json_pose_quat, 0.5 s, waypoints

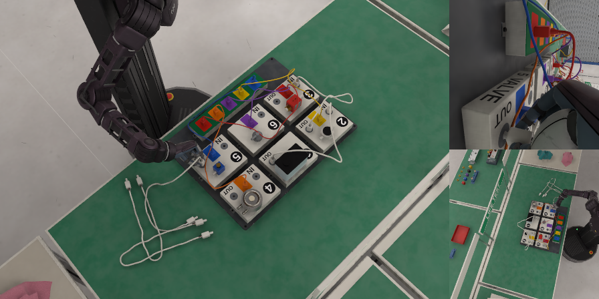R 248 -436 59, 66 -31 -69, 42 91 0, 4, tips 10 28 104, 14 51 105, 6 38 53, -9 36 47, -18 35 43. Base. Camera 493 -1064 1486, -11 43 -90, 99 13 -5
{"arm": {"position": [0.248, -0.436, 0.059], "rotation": [0.387, 0.195, 0.897, -0.086], "gripper": 0.004, "thumb": [0.010, 0.028, 0.104], "index": [0.014, 0.051, 0.105], "middle": [0.006, 0.038, 0.053], "ring": [-0.009, 0.036, 0.047], "little": [-0.018, 0.035, 0.043]}, "base": [0.000, 0.000, 0.000]}

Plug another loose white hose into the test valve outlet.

{"arm": {"position": [0.250, -0.436, 0.074], "rotation": [0.384, 0.195, 0.898, -0.088], "gripper": 0.008, "thumb": [0.010, 0.026, 0.104], "index": [0.014, 0.054, 0.105], "ring": [-0.009, 0.035, 0.047]}}
